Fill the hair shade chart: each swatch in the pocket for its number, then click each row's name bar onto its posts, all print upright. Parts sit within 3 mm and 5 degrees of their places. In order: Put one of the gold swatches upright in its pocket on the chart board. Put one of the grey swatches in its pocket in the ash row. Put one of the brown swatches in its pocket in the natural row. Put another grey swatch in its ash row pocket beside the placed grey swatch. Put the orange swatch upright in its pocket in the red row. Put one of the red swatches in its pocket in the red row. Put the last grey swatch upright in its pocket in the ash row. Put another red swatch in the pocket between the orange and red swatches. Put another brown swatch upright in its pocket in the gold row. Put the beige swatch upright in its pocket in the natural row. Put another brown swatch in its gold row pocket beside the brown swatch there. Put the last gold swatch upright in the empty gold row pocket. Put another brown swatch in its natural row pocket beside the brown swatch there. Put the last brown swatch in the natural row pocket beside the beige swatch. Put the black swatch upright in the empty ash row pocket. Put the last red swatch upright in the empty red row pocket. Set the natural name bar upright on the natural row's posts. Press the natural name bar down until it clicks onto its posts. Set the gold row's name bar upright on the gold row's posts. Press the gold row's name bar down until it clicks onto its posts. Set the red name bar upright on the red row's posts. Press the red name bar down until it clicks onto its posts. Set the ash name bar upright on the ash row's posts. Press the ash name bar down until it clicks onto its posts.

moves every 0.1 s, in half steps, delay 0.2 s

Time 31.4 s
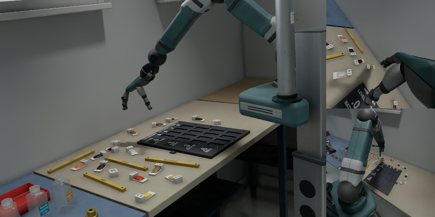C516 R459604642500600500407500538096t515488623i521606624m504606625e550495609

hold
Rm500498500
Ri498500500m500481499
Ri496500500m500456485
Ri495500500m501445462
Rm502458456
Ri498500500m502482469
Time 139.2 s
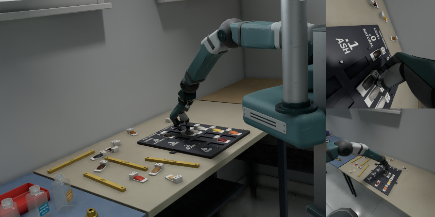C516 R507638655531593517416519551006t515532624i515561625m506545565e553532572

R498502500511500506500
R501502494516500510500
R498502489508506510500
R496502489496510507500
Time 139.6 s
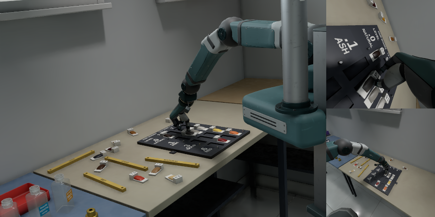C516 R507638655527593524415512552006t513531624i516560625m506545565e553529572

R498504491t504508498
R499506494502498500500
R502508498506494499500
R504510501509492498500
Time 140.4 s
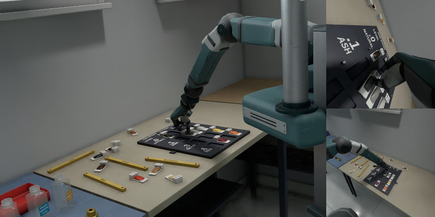C516 R507639654525593528415508552005t512533624i515562625m506545565e553527572

R500500502500500500500
hold
hold
hold
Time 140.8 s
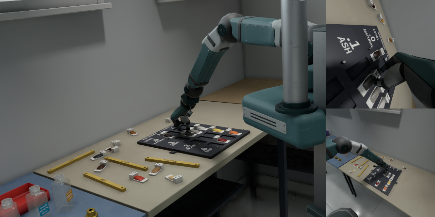C516 R508639655525593527415508552005t516532625i516561625m506545565e553528572

hold
R500500500
hold
R500502500t500504499i500497499
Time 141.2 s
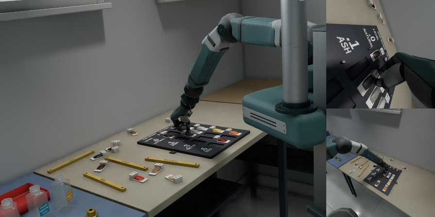C516 R508639655525593528415508552006t516532625i516561625m506545565e553527572

R500504500t500501500i500499500
R500506498t500498500i500502500
Rt500496500i500504500
Rt501496500i500504500
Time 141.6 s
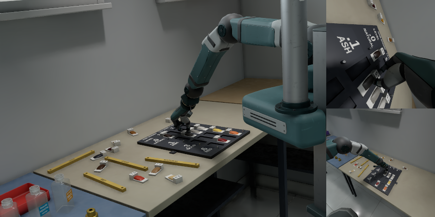C516 R507640655525593528415508552008t515531625i515563625m506545565e553528572

Rt501497500
Rt501498500i500501500
hold
R502498500t501499500
R502490500t501499500
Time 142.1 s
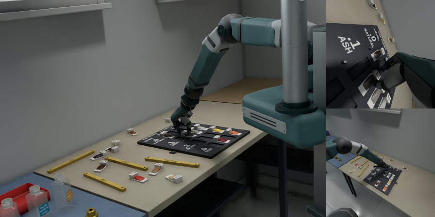C516 R508640654525593528415508552013t515527625i515566625m506545565e553528572

R500480500t501499500m500500501
R500472500t500499500m500498504
R500476500t499500500m500499504
Rt499501500
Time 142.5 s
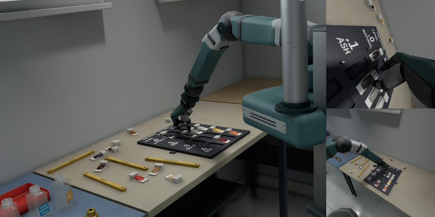C516 R508636654525593528415508552013t516526625i516566625m506544566e554525571

R500496500m500500502
Rm500500502
R500500500m500500502
Rm500500502
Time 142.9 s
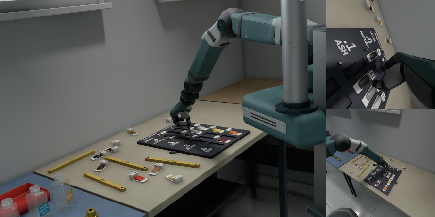C516 R508634654525593528415508552012t515527625i516566625m506543570e554523571

Rm500500502
R495498493m500500502
R488492479497502503500m500500502
R476490460495502505500m500500502
R462490439492502507500
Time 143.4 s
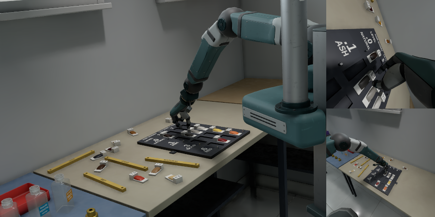C516 R506634652524593527415507552012t515527625i516566625m506543572e553522570

R454492420492504509500m500501501
R448492409490504510500
R445494404488504510500
R445496402487506512500
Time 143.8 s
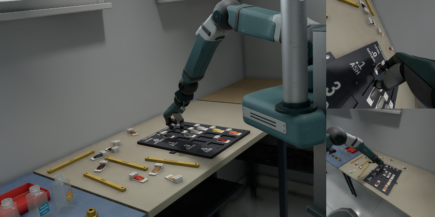C516 R495632633518596519416505554012t515527625i516566625m507544574e548514564

R446498400487506512500
R446498398486506509500
R447500396484506509500
R447500396484506509500
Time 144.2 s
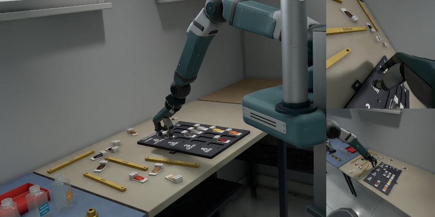C516 R485631614512599510418504557012t515527625i516566625m507544574e541508556

R447502396484506509500
R448502399484506509500
R449504397484508509500
R447506396484508509500
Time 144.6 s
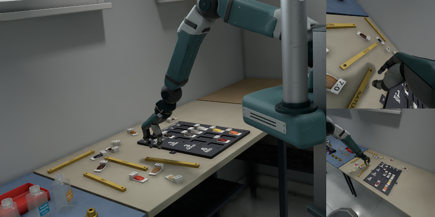C516 R473632591505600498420505560012t515527625i516566625m507544574e535505547

R450508401484506507500
R455508413485506505500
R462510428487506503500
R473512447491504502500
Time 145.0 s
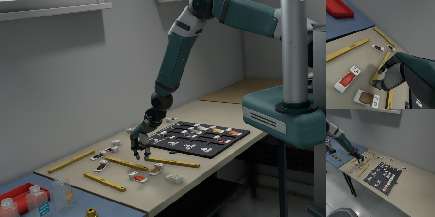C516 R463633570499599486423509564012t515527625i516566625m507544574e528505538

R484510468495502503500
R491506484
R497504493
hold
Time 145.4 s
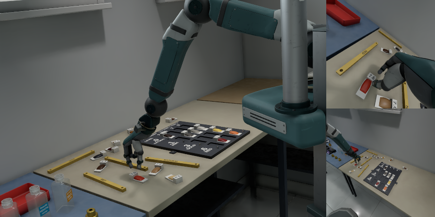C516 R458636562497598482425510565012t515527625i516566625m507544574e526507535

hold
hold
hold
R500512500500500498500
R498524500500498498500t500506500i500496500
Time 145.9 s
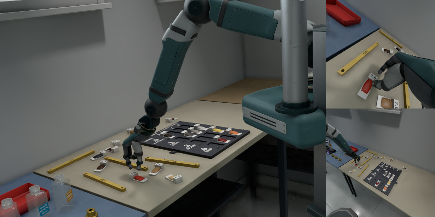C516 R458636562497598482424510565012t515527625i516566625m507544574e526507534

R498524500500498498500
R500518502t500506500i500496500
R502510500t500506500i500495500
Rt500502499i500499499
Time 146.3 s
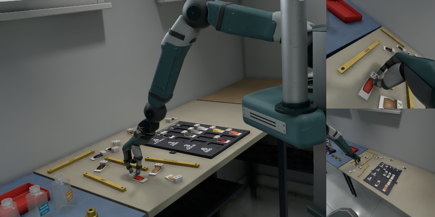C516 R458640562499598482424511564006t515532625i516563625m507544574e524511535

Rt500505498i500495498m500500499
Rt500507498i501493498m500500497
hold
Rm500500497
R500500500t501506498m500500497
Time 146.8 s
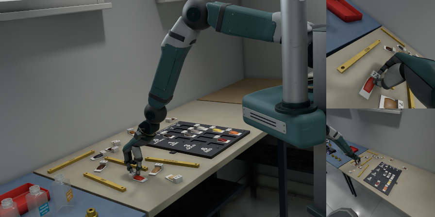C516 R458641562499598482424511564005t515533625i515562625m507544572e524511535

R500492500m500500497
R502482500
R512474503m500500497
R524472503500502500500
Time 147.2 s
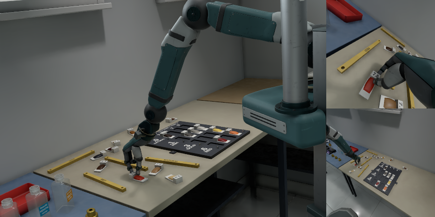C516 R458639562499598482424511564005t515533624i515562625m507544568e525510535

R546472504500506500500
R571476505500508500500m500500498
R589482503500510500500
R598490501500510500500
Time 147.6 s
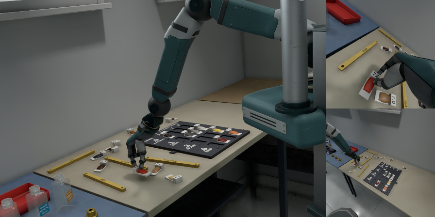C516 R468633563498598482426511567005t515533624i515562625m507544566e529501536

R600498499500510500500
R601504497500510498500
R602510493498512498500
R596518490500512500500
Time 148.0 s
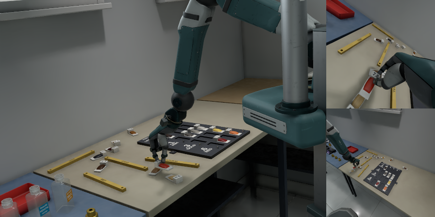C516 R487632562496598482431510572005t515533624i515562625m507544565e536494539

R575530492500508500500
R550538495500506498500
R525532499
R508520500
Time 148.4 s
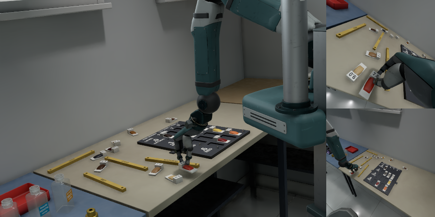C516 R506638560495598483437510577005t515533624i515562625m507544565e537496544

R500508500
hold
hold
hold
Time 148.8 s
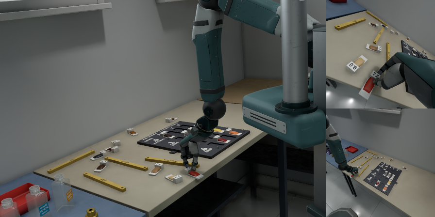C516 R507641560495598483437510577005t515533624i515562625m507544565e537499545

R500502500503490495500
R498502500508478490500
R497502497513468486500
R497502497517460485500
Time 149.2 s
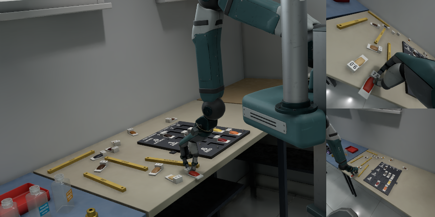C516 R507641560500599485432511572005t516533624i515562625m507544565e536498544

R497504495519456486500
R497504493519456486500t498506498
R497504493521458488500
R499504494523458491500
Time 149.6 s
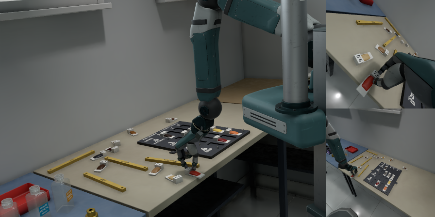C516 R507641560513599501413510549005t516533624i515562625m507544565e535498542

R501504494524458491500
R502504492524458491500
R502502492526458493500
R502504492528460496500
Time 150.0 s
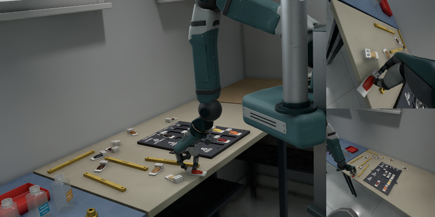C516 R507641560515596523403510521005t515533624i515562625m507544565e534499541

R501504494527466498500
R503500497522474501500
R503492497514484501500
R502482500
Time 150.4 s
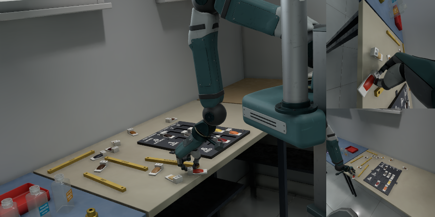C516 R507641559507589546401510496005t514533624i515562625m507544565e532501540

R502470509500502500500
R508464520498506498500t502506499
R519460545497512497500
R528462569497520497500
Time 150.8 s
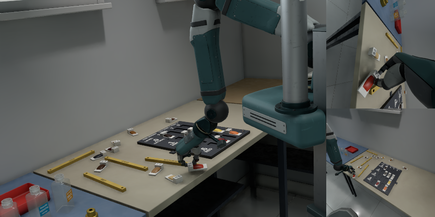C516 R508634562509588546401511498005t515533624i515562625m507544565e535496539

R535468592497526497500
R543476605497528495500
R546484608497528495500
R550490611497528495500
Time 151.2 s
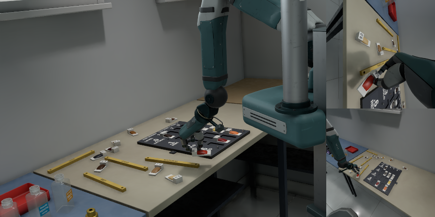C516 R516628582520589541402514517005t515533624i515562625m507544565e546489546

R552494609497526495500
R554498610497524497500
R556502608497524497500
R559506607497524497500
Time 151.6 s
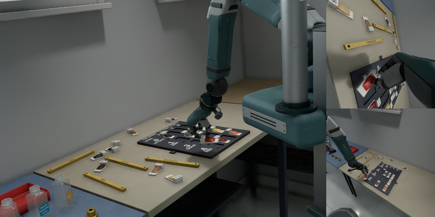C516 R528627605529590533408517535005t515533624i515562625m507544565e555490555

R560510603497522497500
R562512601498520498500
R558516590498518498500
R551520575498516500500
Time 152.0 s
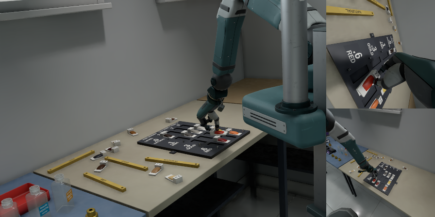C516 R541630627536590525415520549005t515533624i515562625m507544565e564496565

R536522551498512500500
R524522532500506500500
R511516515
R505508505
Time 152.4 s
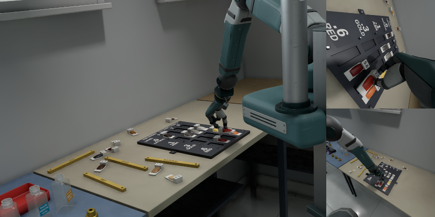C516 R547634637538590521419521555005t515533624i515562625m507544565e569503571

hold
R500500500500500500500
hold
hold
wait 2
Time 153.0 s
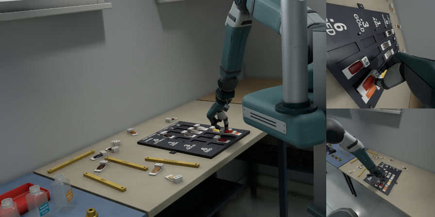C516 R548635638538590521419521555005t515533624i515562625m507544565e569504572

R500508498504500501500
R500514498505502503500
R500516498
R500514500
R498508502502500500500
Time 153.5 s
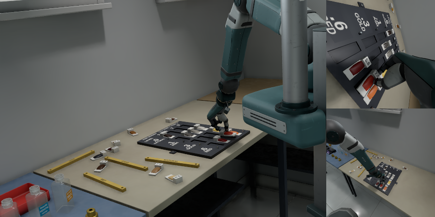C516 R548638637537590523419519556005t515533624i515562625m507544565e568506572

R495502503503500503500
R498502498513500505500
R501502494519500508500
R498500491509504508500
